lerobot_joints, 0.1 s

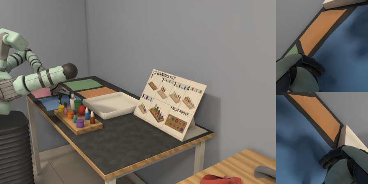R joints 118 53 -97 135 87 -99 147, 463 -71 819, 0 0 -100, 100 -5 0, 49, tips 13 8 105, 17 70 106, 4 70 105. L joints 110 68 -92 139 79 -91 128, 474 127 820, 0 0 -100, -100 5 0, 50, tips 13 -8 105, 18 -70 105, 3 -70 105. Torso joints 110. Base. Camera -101 -1718 1461, 54 78 -32, 82 -57 0
{"right_j1.pos": 118.3, "right_j2.pos": 53.3, "right_j3.pos": -96.7, "right_j4.pos": 134.6, "right_j5.pos": 86.6, "right_j6.pos": -98.6, "right_j7.pos": 146.7, "right_grip.pos": 61, "right_thumb_x.pos": 12.8, "right_thumb_y.pos": 8.2, "right_thumb_z.pos": 104.6, "right_index_x.pos": 17.5, "right_index_y.pos": 70.2, "right_index_z.pos": 105.5, "right_middle_x.pos": 3.6, "right_middle_y.pos": 70.2, "right_middle_z.pos": 105.3, "left_j1.pos": 109.9, "left_j2.pos": 68.1, "left_j3.pos": -91.8, "left_j4.pos": 138.8, "left_j5.pos": 78.7, "left_j6.pos": -91.4, "left_j7.pos": 128.2, "left_grip.pos": 62, "left_thumb_x.pos": 12.6, "left_thumb_y.pos": -7.9, "left_thumb_z.pos": 104.7, "left_index_x.pos": 17.5, "left_index_y.pos": -70.2, "left_index_z.pos": 105.1, "left_middle_x.pos": 3.4, "left_middle_y.pos": -70.5, "left_middle_z.pos": 105.3, "t1.pos": 109.8, "forward.pos": 0.0, "left.pos": 0.0, "turn_left.pos": 0.0}

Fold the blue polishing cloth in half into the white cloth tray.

{"right_j1.pos": 118.1, "right_j2.pos": 53.0, "right_j3.pos": -96.8, "right_j4.pos": 134.5, "right_j5.pos": 86.3, "right_j6.pos": -98.6, "right_j7.pos": 146.9, "right_grip.pos": 61, "right_thumb_x.pos": 12.9, "right_thumb_y.pos": 7.9, "right_thumb_z.pos": 104.6, "right_index_x.pos": 17.5, "right_index_y.pos": 70.4, "right_index_z.pos": 105.5, "right_middle_x.pos": 3.5, "right_middle_y.pos": 70.0, "right_middle_z.pos": 105.3, "left_j1.pos": 109.8, "left_j2.pos": 68.0, "left_j3.pos": -91.9, "left_j4.pos": 138.8, "left_j5.pos": 78.5, "left_j6.pos": -91.4, "left_j7.pos": 128.3, "left_grip.pos": 62, "left_thumb_x.pos": 12.2, "left_thumb_y.pos": -7.6, "left_thumb_z.pos": 104.6, "left_index_x.pos": 17.5, "left_index_y.pos": -71.1, "left_index_z.pos": 105.0, "left_middle_x.pos": 3.5, "left_middle_y.pos": -70.3, "left_middle_z.pos": 105.3, "t1.pos": 109.8, "forward.pos": 0.0, "left.pos": 0.1, "turn_left.pos": 0.0}
